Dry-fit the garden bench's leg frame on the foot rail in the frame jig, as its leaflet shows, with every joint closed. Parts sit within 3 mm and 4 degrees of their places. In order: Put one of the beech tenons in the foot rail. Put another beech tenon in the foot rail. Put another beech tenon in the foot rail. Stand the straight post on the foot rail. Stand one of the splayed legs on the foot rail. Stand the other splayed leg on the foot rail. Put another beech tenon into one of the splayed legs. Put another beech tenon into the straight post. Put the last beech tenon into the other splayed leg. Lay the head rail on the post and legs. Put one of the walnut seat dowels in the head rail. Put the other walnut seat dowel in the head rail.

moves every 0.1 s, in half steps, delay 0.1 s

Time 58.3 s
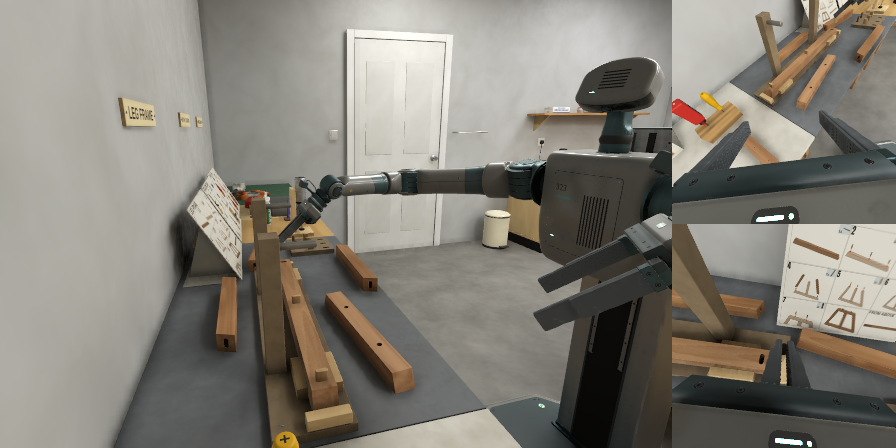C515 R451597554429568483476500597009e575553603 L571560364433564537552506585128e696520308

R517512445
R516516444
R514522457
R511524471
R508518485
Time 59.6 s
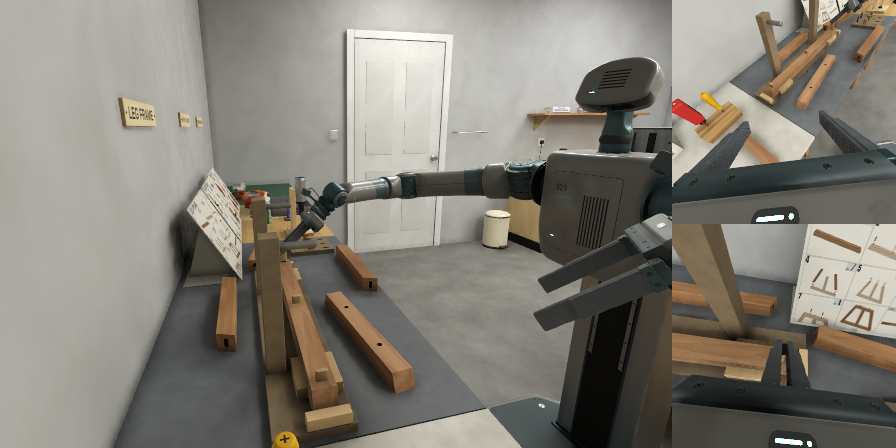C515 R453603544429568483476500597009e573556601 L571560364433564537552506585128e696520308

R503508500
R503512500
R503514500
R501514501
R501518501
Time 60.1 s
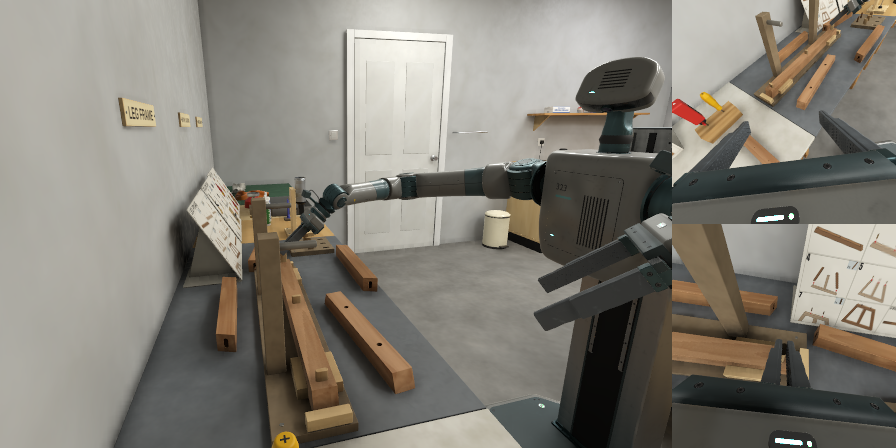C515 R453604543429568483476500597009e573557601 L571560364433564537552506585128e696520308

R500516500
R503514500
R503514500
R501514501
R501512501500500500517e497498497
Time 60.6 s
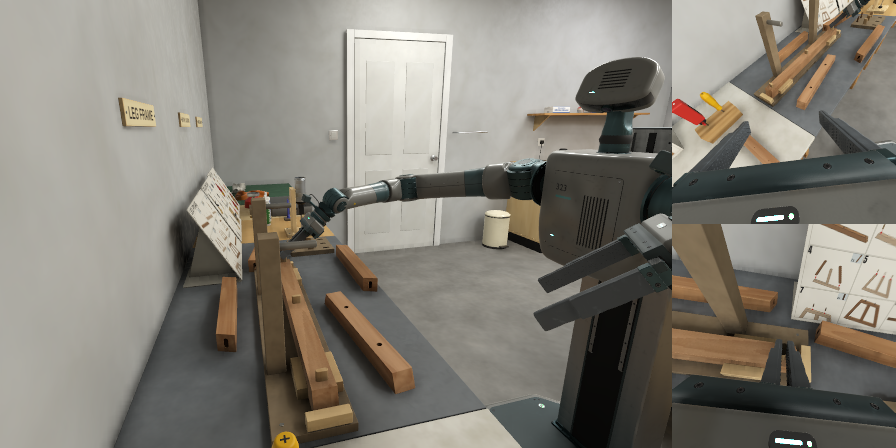C515 R453608543429568483476500597009e573558601 L571560364433564537552506585128e696520308

hold
hold
hold
hold
hold
R516474502
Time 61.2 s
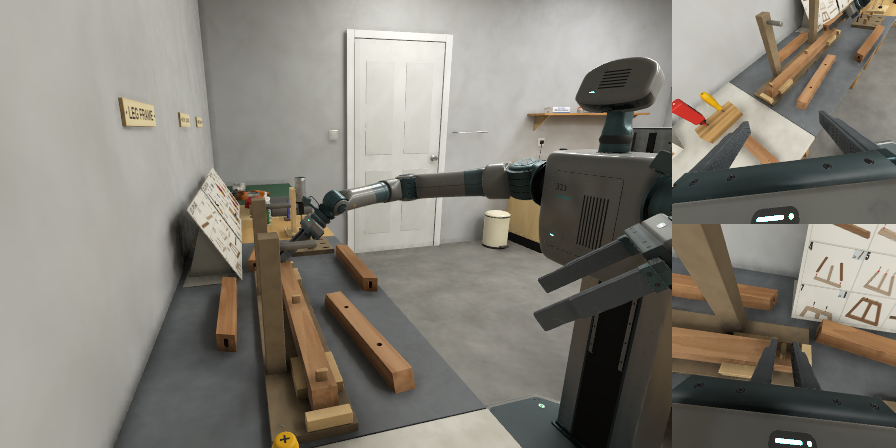C515 R453609544429568483476500597026e573558601 L571560364433564537552506585128e696520308

R528450507500500500540
R538432508500500500540
R539434510500500500540
R528452507500500500521
hold
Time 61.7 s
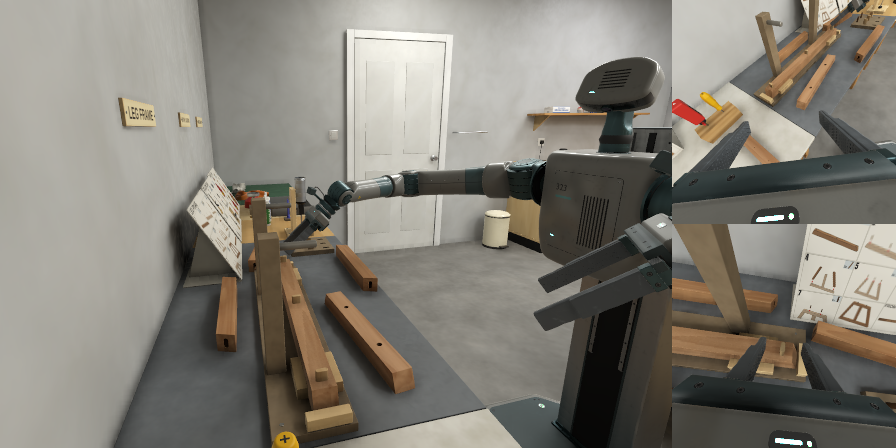C515 R458600545429568483477500597077e576555604 L571560364433564537552506585128e696520308

hold
hold
hold
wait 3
B500498501
B500490504
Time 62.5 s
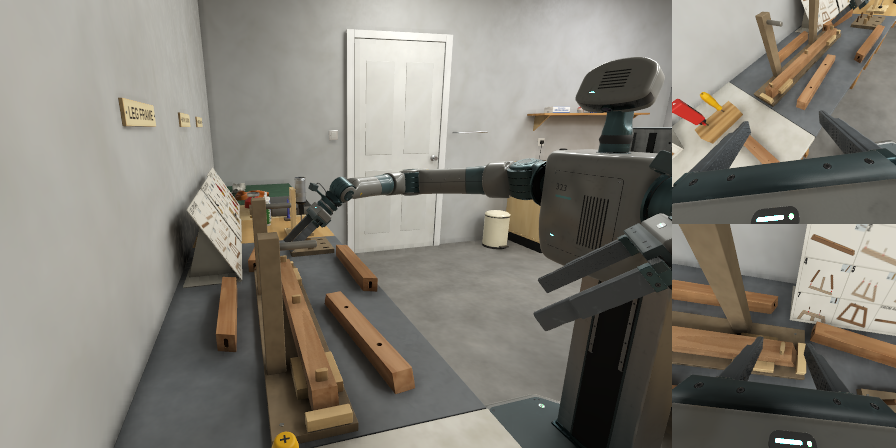C515 R459599545429568483476500597077e577554605 L571560364433564537552506585128e696520308

B501479508
B502468513
B503458517
B503449520
B504442523
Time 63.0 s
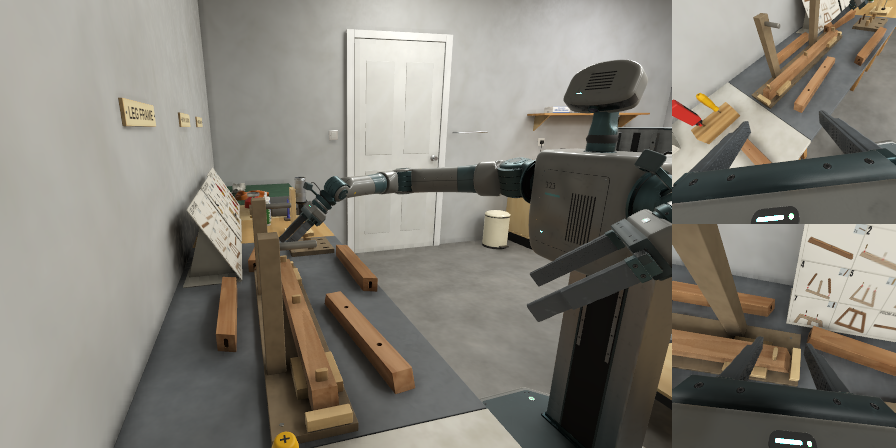C515 R453598548430568481473500596077e569554613 L571560372431564535549506587128e698520320

B504437526
B505433528
B505430528
B505430528
B504431528
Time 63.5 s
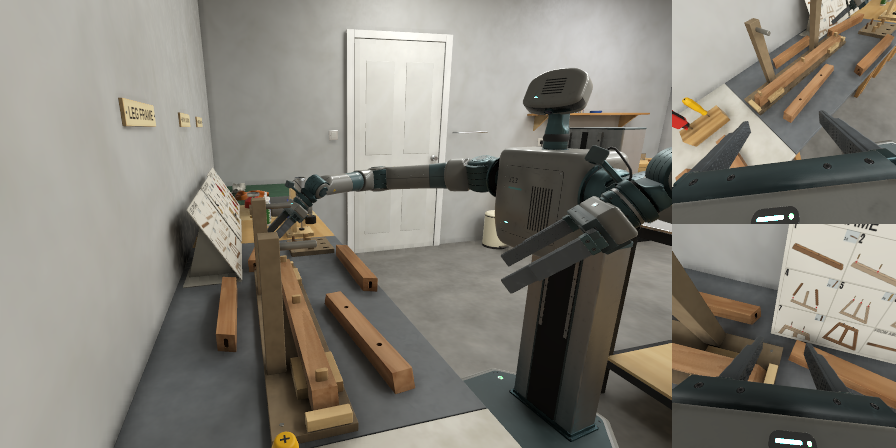C515 R437598558432568474464500593077e546554633 L570560393428564528541506591128e701520354

B504435527
B504440524
B504447521
B503455518
B502465515
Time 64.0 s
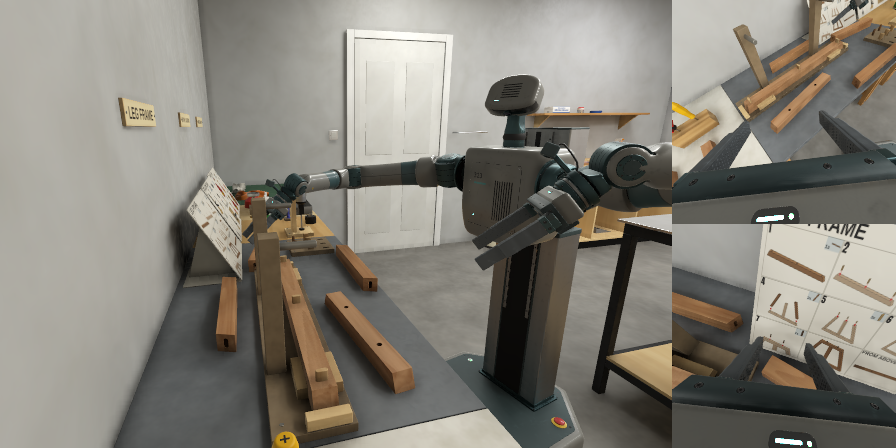C515 R419599567435568468456500590077e521554651 L567559415426564521532506594128e701520387

B501476510
B500487505
hold
hold
hold
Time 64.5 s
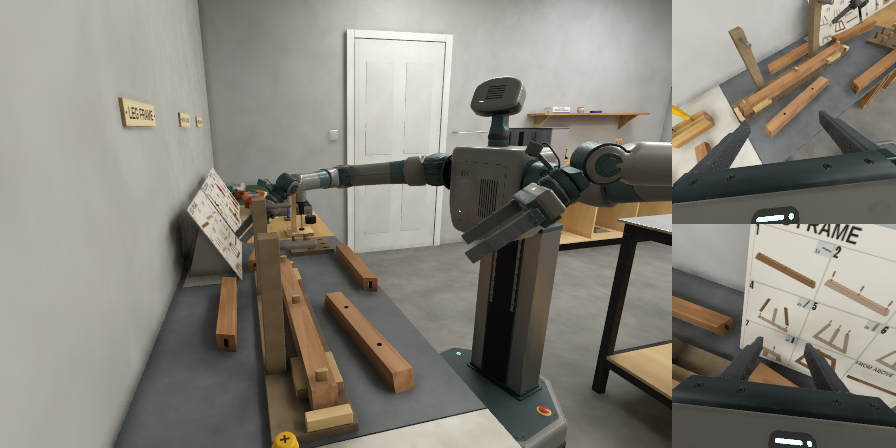C515 R413599569436568466453500588077e512554657 L566560422426564519529506595128e701521398

hold
hold
hold
hold
hold
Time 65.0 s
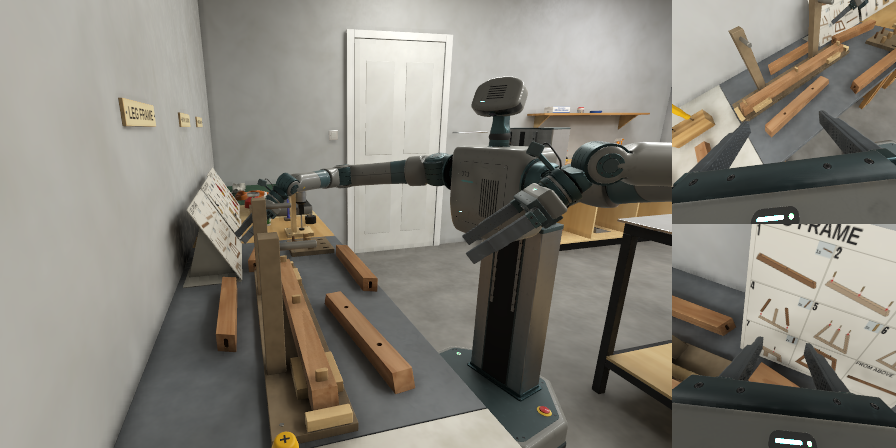C515 R413599569436568466453500588077e512554657 L566560421426564519529506595128e701520398

R507500513501484499500
R512504524506468497500
R517508542510450496500e520482533
R524510549511440495500e516482529
R525510556513432493500
R527510557513428493500
